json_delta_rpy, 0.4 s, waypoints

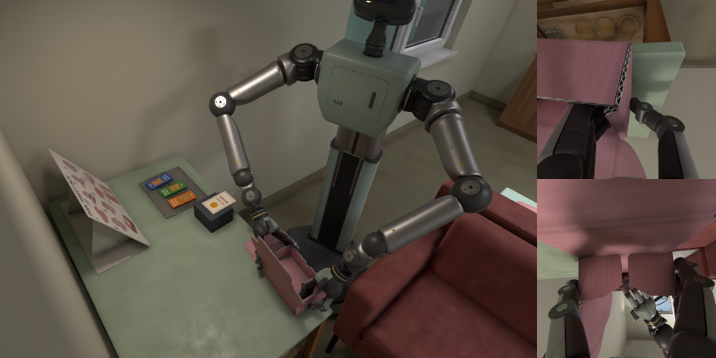R 546 -19 824, 35 75 -57, -91 41 -1, 126, tips 0 -78 144, 23 74 147, 0 75 146, -23 75 146. L 632 154 809, 41 -33 -85, 49 87 -10, 3, tips 0 11 143, 23 -11 145, 0 -10 145, -23 -9 145. Base. Camera 1219 288 1824, -66 -37 -65, -53 84 7

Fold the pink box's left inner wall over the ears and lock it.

{"right": {"position": {"x": 0.1, "y": 0.9, "z": -0.2}, "rotation": {"roll": 0.0, "pitch": 0.1, "yaw": 0.1}, "thumb": {"thumb_x": 0.0, "thumb_y": 1.2, "thumb_z": 0.8}, "index": {"index_x": 0.0, "index_y": 0.1, "index_z": -0.1}, "middle": {"middle_x": 0.0, "middle_y": 0.0, "middle_z": 0.5}, "ring": {"ring_x": 0.0, "ring_y": -0.2, "ring_z": 0.1}}, "left": {"position": {"x": -1.4, "y": 0.1, "z": -14.9}, "rotation": {"roll": 5.7, "pitch": 0.2, "yaw": 2.7}, "grip": 0.00, "thumb": {"thumb_x": 0.0, "thumb_y": -22.4, "thumb_z": -13.0}, "index": {"index_x": 0.0, "index_y": 4.9, "index_z": -0.1}, "middle": {"middle_x": 0.0, "middle_y": 11.9, "middle_z": -5.9}, "ring": {"ring_x": 0.0, "ring_y": 12.1, "ring_z": -6.1}}, "base": {"forward": -0.1, "left": 0.0, "turn_left": 0.0}}
